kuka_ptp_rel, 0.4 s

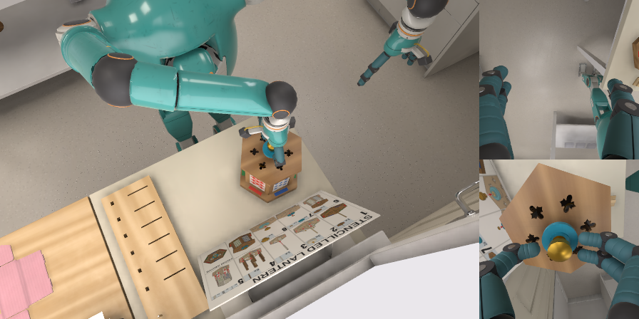R joints 133 25 -107 78 -49 72 80, 446 73 1053, 0 0 -100, -97 24 0, 45, tips 0 -32 130, 12 30 131, -12 30 130. L joints 92 96 -65 97 -73 101 -65, 416 433 1107, 0 0 -100, 0 -100 0, 126, tips 0 75 145, 12 -74 147, -12 -74 147. Torso joints 475. Base. Camera 733 -149 1885, -33 15 -93, 47 88 -3

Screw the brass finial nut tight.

R: PTP_REL {A1 4.28, A2 3.13, A3 2.82, A4 -1.84, A5 2.79, A6 7.08, A7 -1.61}
R: GRIP(44.5)
L: PTP_REL {A1 0.02, A2 -0.03, A3 0.00, A4 0.02, A5 -0.01, A6 0.02, A7 0.05}
